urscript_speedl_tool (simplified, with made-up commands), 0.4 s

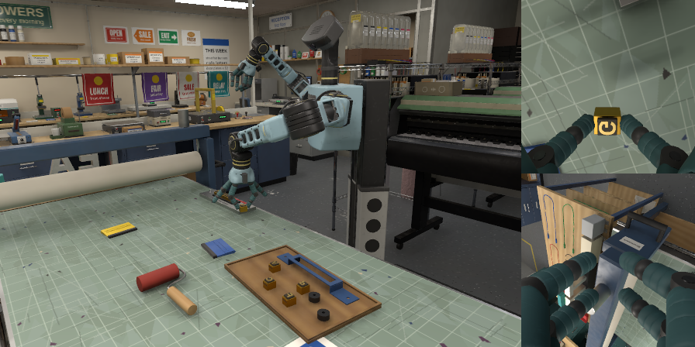R -113 59 1842, -52 82 24, 63 56 -53, 18, tips 19 -17 131, 19 17 131, -19 17 131, -19 -17 131. L -77 430 1222, -4 99 12, 95 0 31, 112, tips 19 92 115, 19 -92 115, -19 -19 132, -19 18 131. Base. Camera 514, -1 26 97, 100 3 0

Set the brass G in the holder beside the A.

right: speedl(in_tool([0.001, 0.000, 0.001, 0.00, 0.00, 0.00]), a=5)
right: rq_move(214)
right: set_thumb([0.000, 0.000, 0.000])
right: set_index([0.000, 0.000, 0.000])
right: set_middle([0.000, 0.000, 0.000])
right: set_ring([0.000, 0.000, 0.000])
left: speedl(in_tool([0.230, 0.023, 0.031, 0.06, -0.01, -0.38]), a=5)
left: rq_move(0)
left: set_thumb([0.000, 0.000, 0.000])
left: set_index([0.000, 0.000, 0.000])
left: set_middle([0.000, 0.000, 0.000])
left: set_ring([0.000, 0.000, 0.000])
set_base([0.000, 0.000, 0.000])
